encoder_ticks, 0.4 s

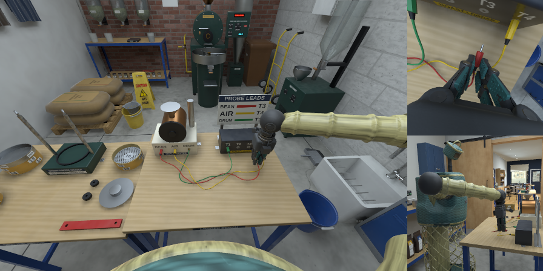R joints 113 67 61 128 89 77 -115, 583 -306 70, 6 0 -100, -10 -100 0, 12. Torso joints 618. Base. Camera 134 -9 635, 75 -7 -66, -10 -100 0
3330,2806,2737,3500,3061,2919,738,12,618,0,0,2048

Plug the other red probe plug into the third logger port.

3319,2789,2735,3480,3054,2903,700,0,618,0,0,2048
